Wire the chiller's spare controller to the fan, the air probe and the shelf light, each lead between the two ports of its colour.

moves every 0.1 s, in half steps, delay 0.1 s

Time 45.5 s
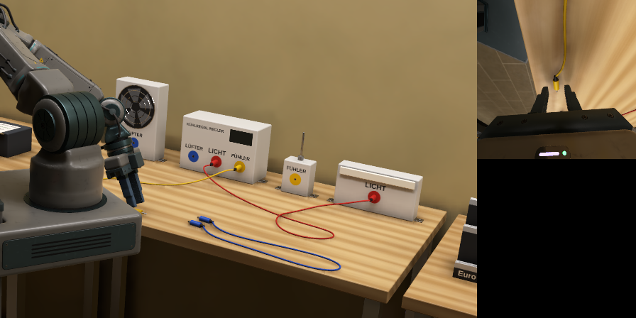C516 R456669709537592487532500595032e365565694

R498520500
R500510500
hold
hold
R500500498500502500468
hold
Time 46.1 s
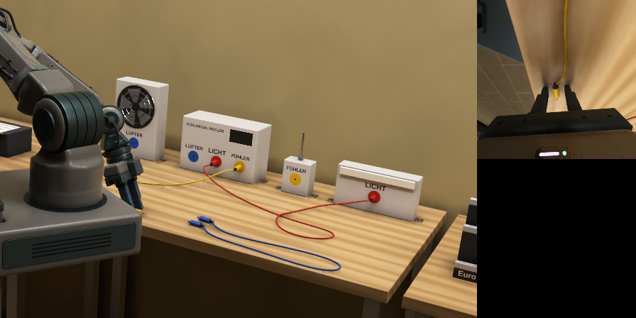C516 R456673709537592487532500595032e365568696

hold
hold
hold
hold
R510486504500494500500
R523470508500488500500
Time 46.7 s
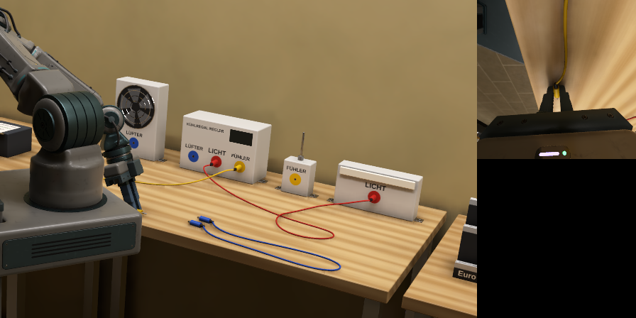C516 R456672709537592488531500595011e366567696

R546454515500476500500
R571446523500464500500e564440518
R594452533502458500500e595432529
R607462539502454500500e620432535
R613472542500450500500e635438532
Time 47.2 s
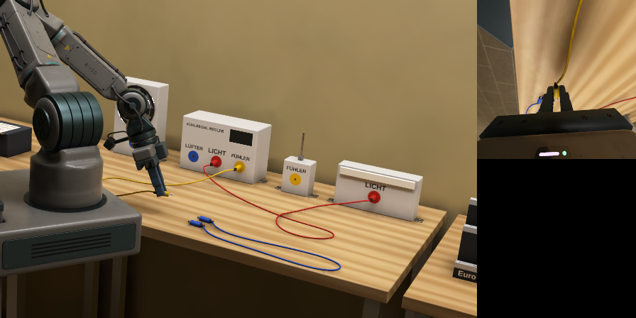C516 R474661715539592499504500600011e379554700

R614478545500450500500e640450526
R614484546502450500500e636466522
R614488550502450500500e628484520
R613494552502448498500e619502519
R611498554502448498500e612518520
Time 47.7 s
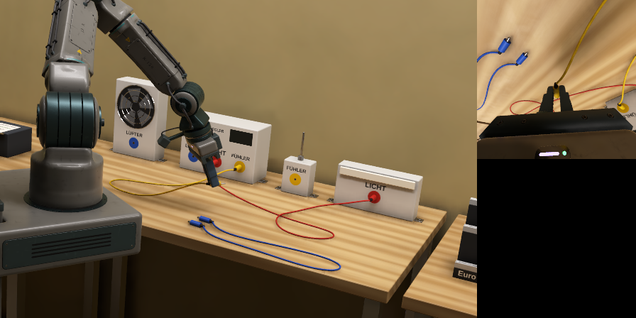C516 R505656728535592516459500591011e416544707

R608502558502450500500e606530519
R606504561500450500500e605538517
R599510566500450500500e603548514
R592514569502452500500e599556512
R580518567502458500500e588562510
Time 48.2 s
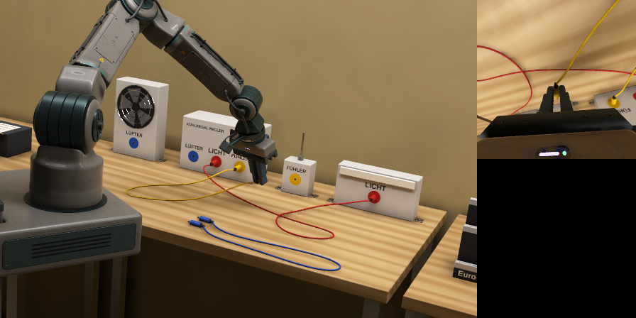C516 R534657744525592530422500563011e445552712

R565518565502464500500e574560506
R546516556502474500500e554552505
R530516543500484500500
R514512528
R506506515
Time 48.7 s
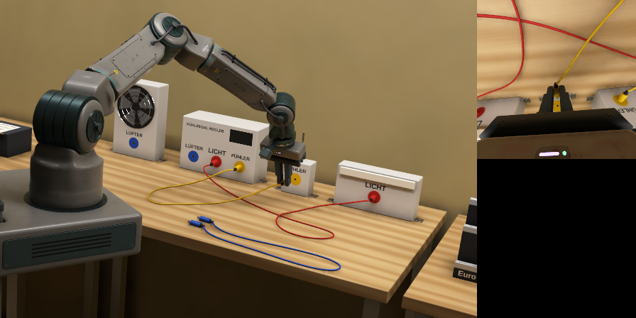C516 R548661758516592535409500542011e463567714

hold
hold
hold
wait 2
R503502507
R508504513
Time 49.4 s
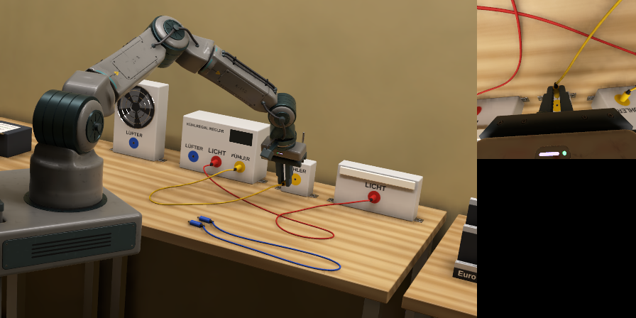C516 R549662759516592535409500542011e464569714

R515506523
R518508527
R518506529
R514502525
R511498522
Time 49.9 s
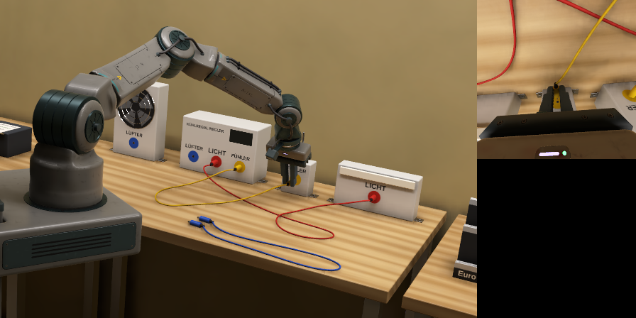C516 R553663766516592535409500542011e468575715

R509500518
R508500515
R507500517502500498500
R509502522
R510502524
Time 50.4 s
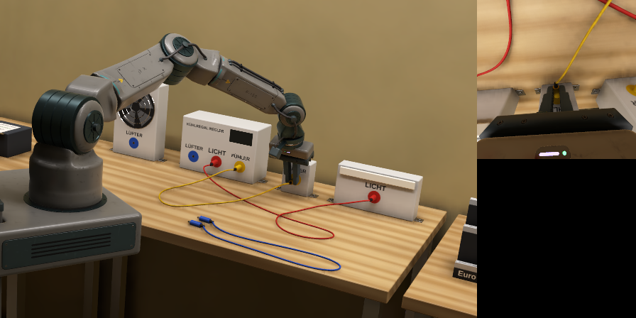C516 R554663769516592535409500542011e470579714

R512502524505500497500
R512502524
hold
hold
R506502511
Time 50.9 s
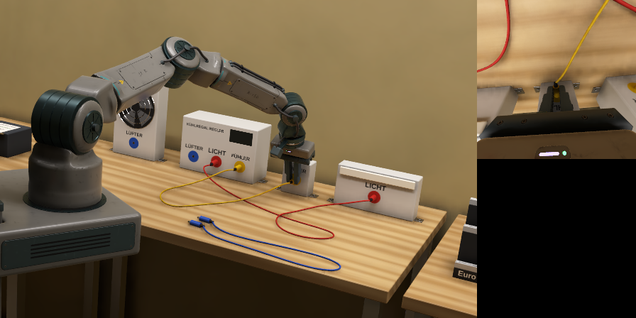C516 R555663771516592535409500541011e472581714

R503502507
R500502502502500498500
R498500498
R498500498500500500500
hold
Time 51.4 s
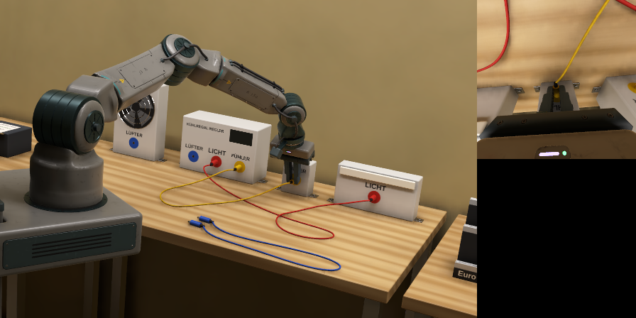C516 R555663771516592536409500542011e471579714

hold
R498500498500500500521
hold
hold
hold
R498496498
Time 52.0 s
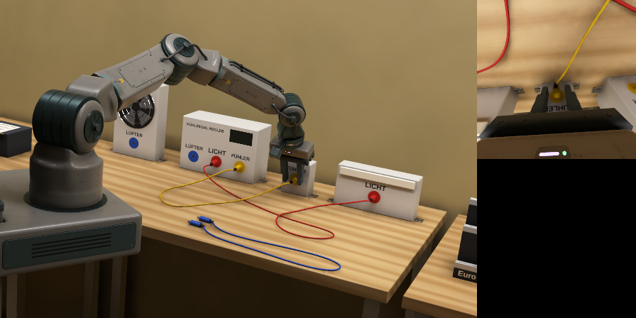C516 R555663771517592536409500542032e470579714

R495488493
R487476480500494500500e484472499
R473462463500486500500e476450496
R458456443500472500500e476428486
R441460428500456500500e478414474
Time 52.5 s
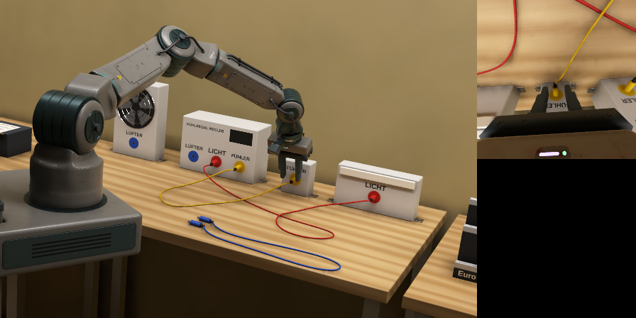C516 R552659766515592536407500537032e467572714

R430468418500446500500e483414467
R425476413500442502500e488424464
R423482411500440502500e490432462
R421490409500438500500e492440462
R419496408500438500500e492448464
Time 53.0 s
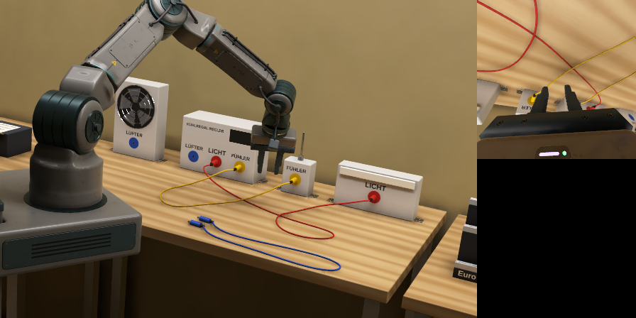C516 R534651744496592539400500490032e462550705

R419500408498438502500e493456467
R421506411498440502500e495462471
R421512411500440500500e496468475
R427520413500442500500e499478480
R434530421498446500500e502490488
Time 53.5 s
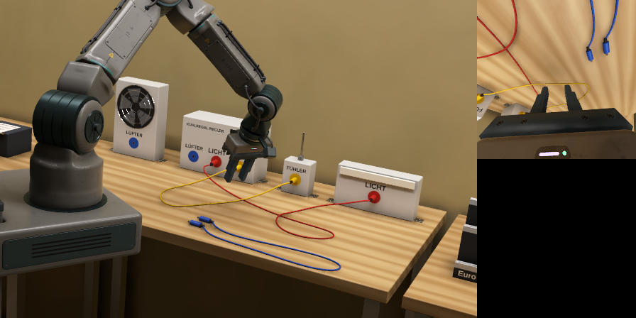C516 R512651720477592531421501438032e460538696

R449536437498454500500e507502497
R464536458500468500500e512510504
R480532475500482502500
R490522488498492502500
R497510495498496500500
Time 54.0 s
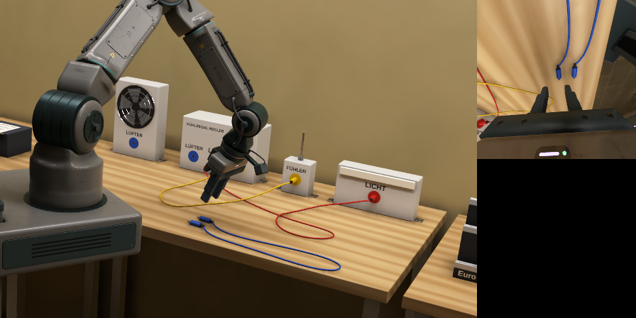C516 R500660706467592520448500415032e462538695

hold
hold
R502500500
hold
hold
R500508500
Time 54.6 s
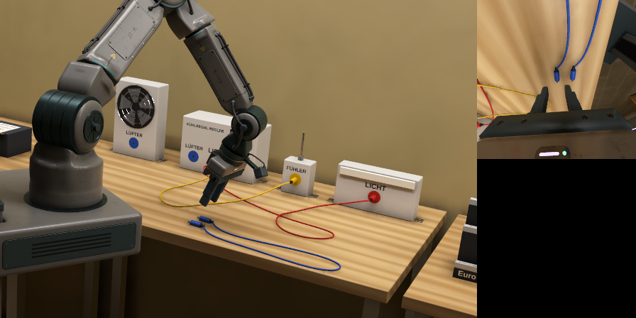C516 R499661705467592519450500414032e462539696

R500520498500502500500
R500534498
R500544498
R500542500
R500534500e512526514
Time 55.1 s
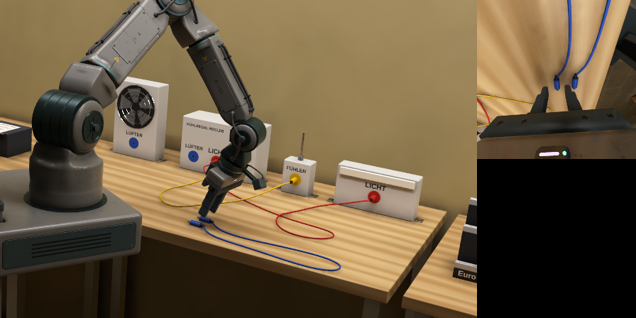C516 R499669705467592519449500414032e466543698

R500522500
R500512500
hold
R500504498500502500500
R500504498500502500468
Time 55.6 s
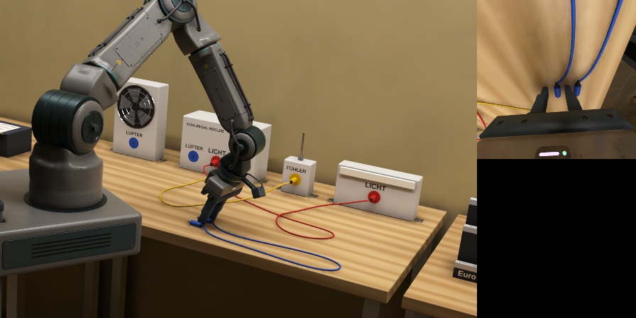C516 R499673705467592520449500414032e468547700

hold
hold
hold
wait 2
R495488507500506500500
R489472520500514500500
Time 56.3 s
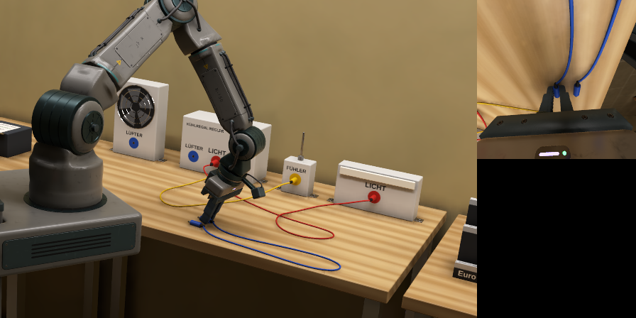C516 R499673705467592520448500414012e468547699

R477452543500526500500
R466442563498538500500e430452493
R458446586498548500500e417456497
R452458602500552500500e419466499
R451470608500554502500e422478504
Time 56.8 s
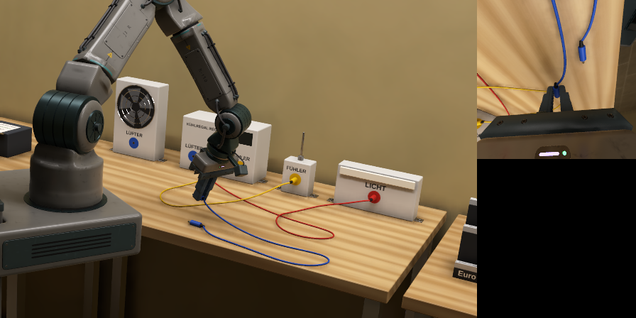C516 R492662719475593528426500433012e454537698

R452478612500556502500e426488508
R455486614500556500500e427498513
R457492615500556500500e428510519
R463498618500556500500e431524527
R469502619500554500500e432536534
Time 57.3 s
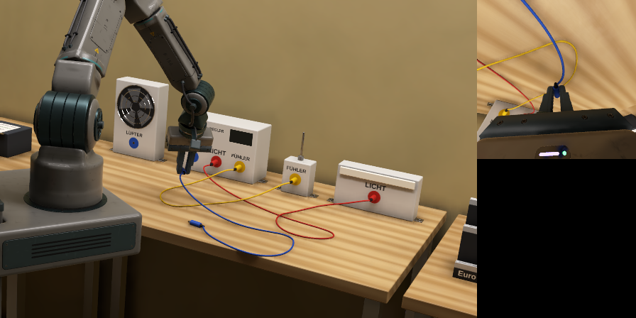C516 R480656749491592537402500478012e434535701

R475508618498554500500e431552542
R484514615500554500500e432570548
R495518607500550500500
R506518592500542500500
R511516571500530498500
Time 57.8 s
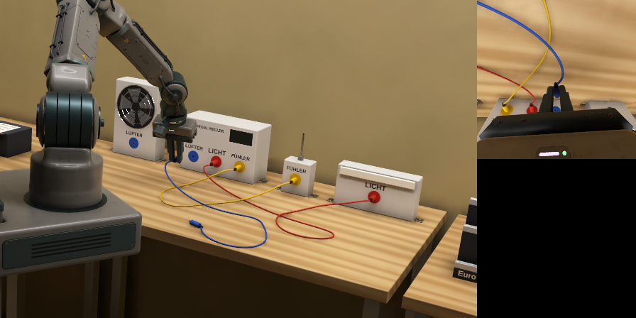C516 R474658781510593536404500527012e416551712

R512514551500518498500
R509510530500508500500
R508506513
R506502503
hold
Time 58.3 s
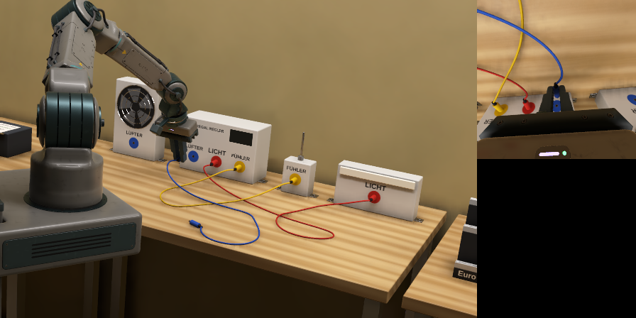C516 R476662793516593534409500542012e413563718

hold
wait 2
R503500507502500500500
R508502513
R515506523502500498500
R518508529
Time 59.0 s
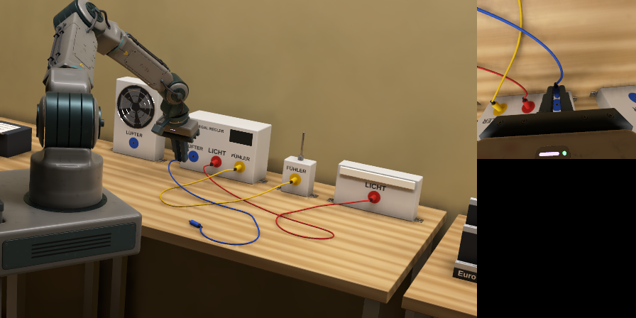C516 R477662795516592535409500541012e415564719

R518506529502500498500e512528512
R518502527e511526510
R513500522
R509500520
R507500517502500500500
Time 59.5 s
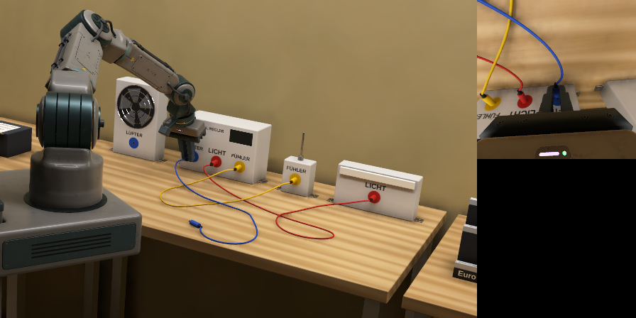C516 R481663803517592536409500541012e419572722

R507500517
R509502518
R509502520502500498500
R509502520
hold
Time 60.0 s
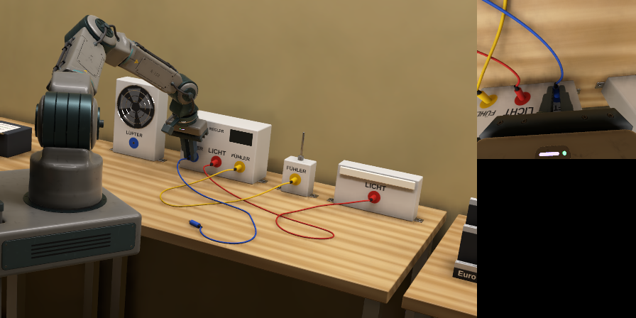C516 R482663805516592536409500541012e420574723

R509502522
hold
R509502522507500497500
hold
hold
R508500515
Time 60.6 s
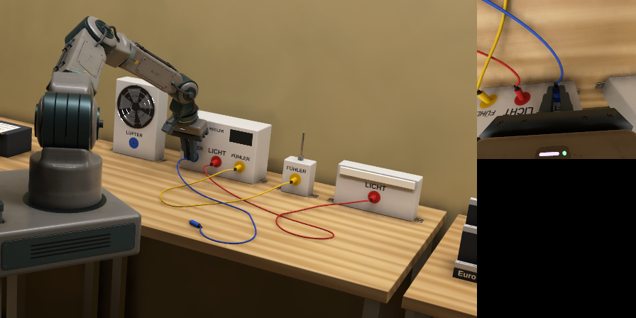C516 R482663805516592535409500542012e421574723

R505500509
R502500502504500499500
R500500498
R500500498
hold
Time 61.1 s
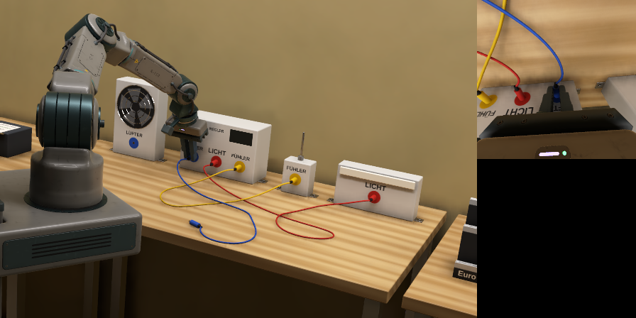C516 R482663805516592537409500541012e420573723

hold
R500498498500502500520
hold
hold
hold
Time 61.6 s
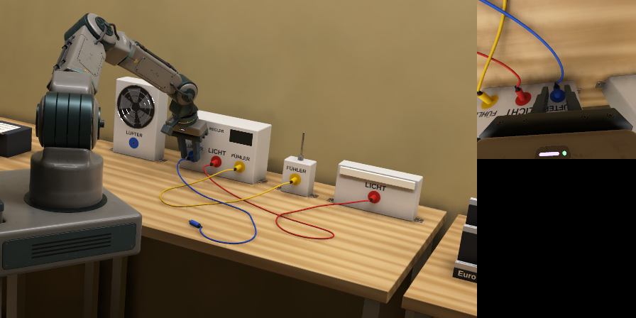C516 R482663805517591537409500542032e420572723

R499496496
R497490491
R496476477500496500500
R495464455500492500500e485448479
R497458429500484500500
R501460407500474500500
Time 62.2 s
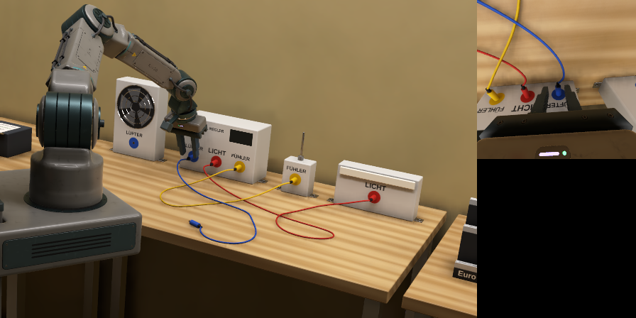C516 R482658799516591537408500540032e418565720

R505466393500468500500
R508472386500464500500e541408444
R510480384500462500500e547420445
R515486383502462500500e553432446
R517488383502462502500e553444448
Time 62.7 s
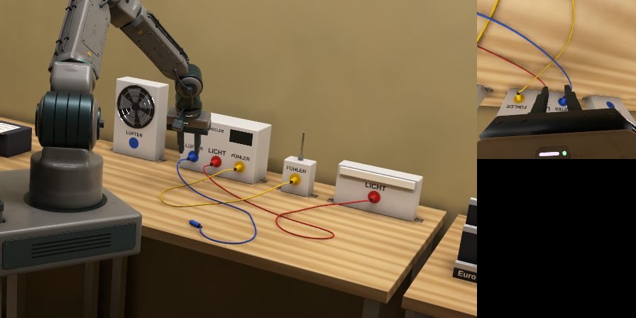C516 R483650771505591541401501511032e426540706

R517492383500462502500e550456451
R517496383500462500500e549464457
R517498381500460500500e549472461
R519502381500460500500e550480467
R521508382500462500500e551488474
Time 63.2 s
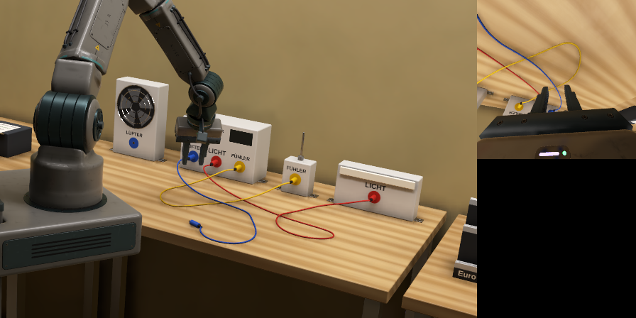C516 R487648739490591541403500475032e440528693

R520514384500462500500e554498480
R520520386500462500500e557506487
R519528396500466502500e558516495
R516538409500470502500e559524501
R513540431500474500500e554528506
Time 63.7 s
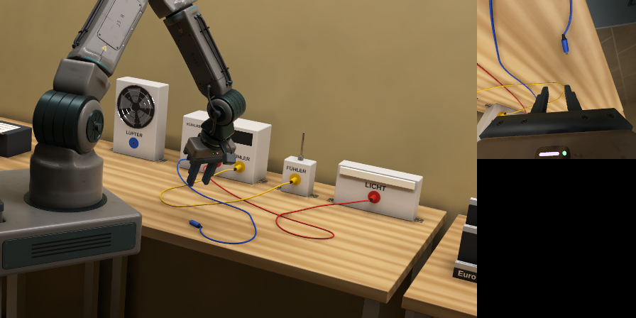C516 R492653708476591535417500444032e454528688

R508538453500482500500e543528511
R504532474500490500500e528524513
R502522490
R501510496
hold
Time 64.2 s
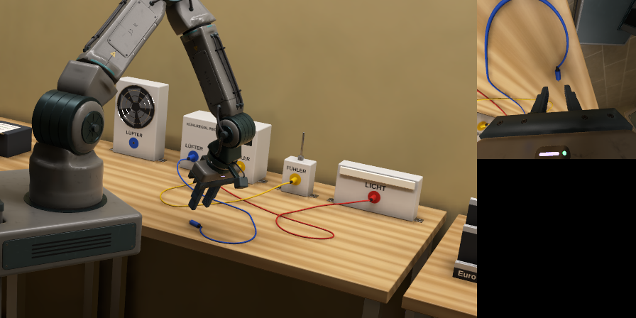C516 R494662696471590531426500432032e465535690

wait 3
R500500500
hold
hold
R500508498
R498518498
R496530497
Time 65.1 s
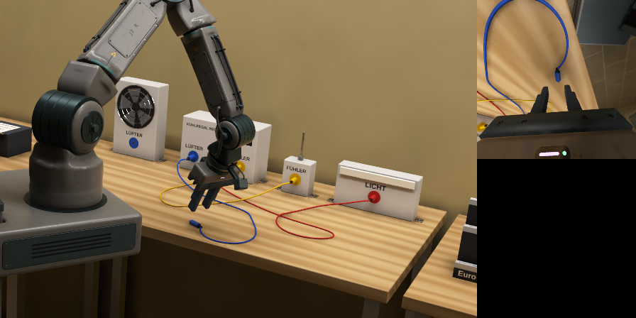C516 R494663696471591531426500432032e465535690

R496540497
R498540498
R498534498e529518498
R498520500e524504488
R500508500e516498486
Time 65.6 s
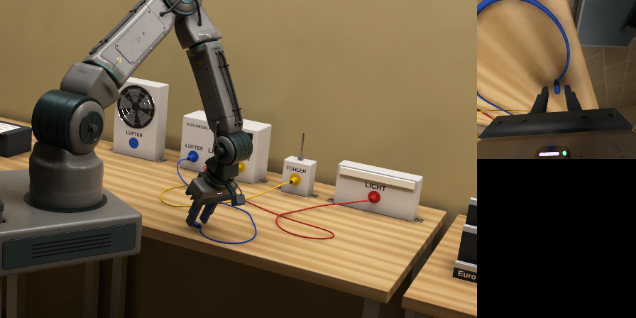C516 R493672696471591531426500432032e472541692

R502502500e507498491
hold
hold
R500502500500500500469
hold
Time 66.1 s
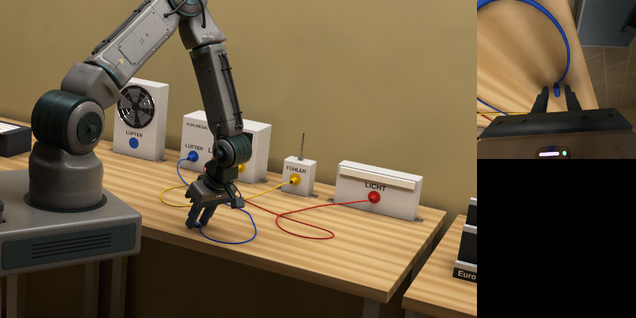C516 R493673695471591531426500432031e474541690

hold
hold
hold
hold
R493490507498502500500
R483474520498506500500
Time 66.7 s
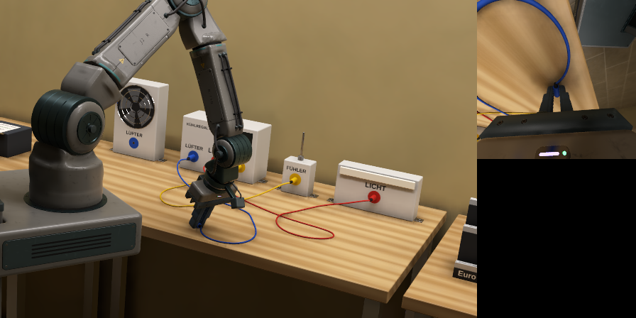C516 R493673696471591531426500433011e474541690

R465458543500514500500
R449450565500522500500
R436454583500528500500e416452495
R429464592500530500500
R426474598500530500500
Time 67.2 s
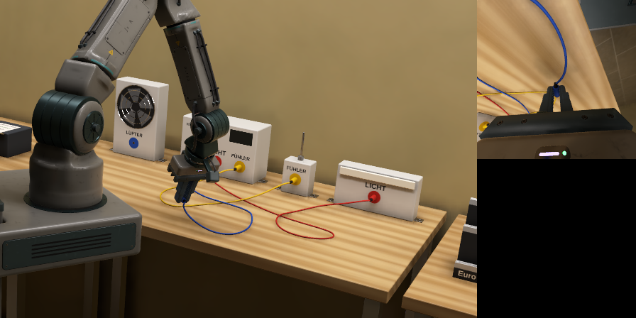C516 R481662712478591536415500447011e458530688

R427478600500532502500
R427482602500532502500
R429486602500530500500e434496510
R429490602500530500500e437502516
R431492604500532500500
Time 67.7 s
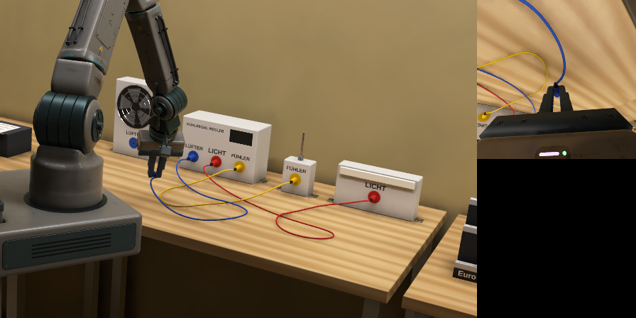C516 R461657740489591540403500474011e439525689

R433494605500532500500
R435498603500532500500
R439500602500530500500e430530533
R444500600500530500500e397544538
R445502605500532500500e374564541
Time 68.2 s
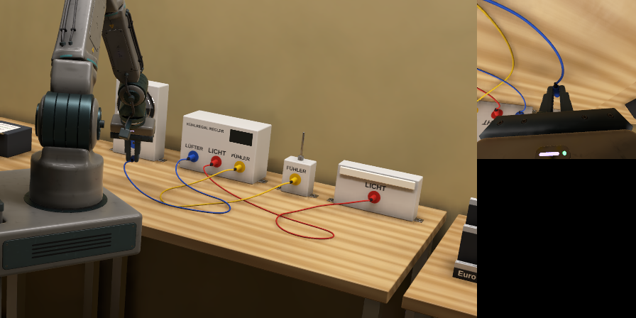C516 R444656768501591542400500503011e424530696

R448506609500532500500e366584540
R452508612500532500500
R460510613500534500500
R473514607502530500500
R482516598502526500500
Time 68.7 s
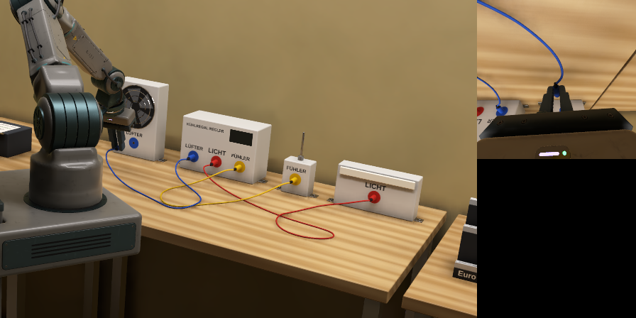C516 R430658798513591539405500531011e392554707

R496516578502518500500
R505514558500510500500e507568530
R510510536
R507506519502502500500
R505502507
